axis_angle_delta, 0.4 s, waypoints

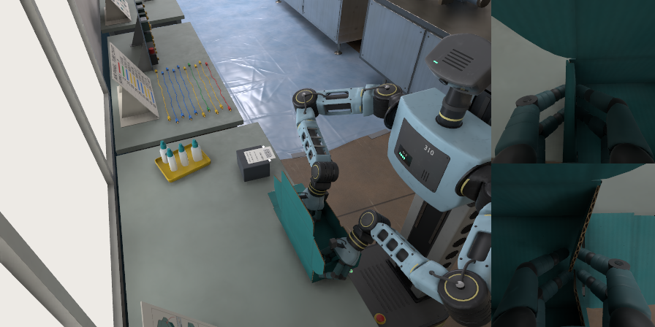R 421 -105 802, 27 -1 -96, 0 -100 1, 7, tips 19 -13 129, 19 10 128, -19 13 128, -19 -10 128. L 456 114 812, 68 5 -73, 0 -100 -7, 3, tips 19 8 127, 19 -11 128, -19 -9 128, -19 10 128. Base. Camera 805 597 1820, -19 -71 -68, -95 31 -6

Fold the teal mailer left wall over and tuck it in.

right position: -0.1 -0.2 1.6; rotation: 0.06 0.92 0.38 1.3; gripper: 2.0; thumb: 0.0 -0.5 0.3; index: 0.0 0.8 0.3; middle: 0.0 1.1 0.3; ring: 0.0 -0.9 0.4
left position: 0.0 0.1 -0.2; rotation: 0.30 -0.93 -0.20 0.7; gripper: 0.0; thumb: 0.0 -2.0 -1.3; index: 0.0 3.6 -2.9; middle: 0.0 3.4 -2.7; ring: 0.0 -3.4 -2.7
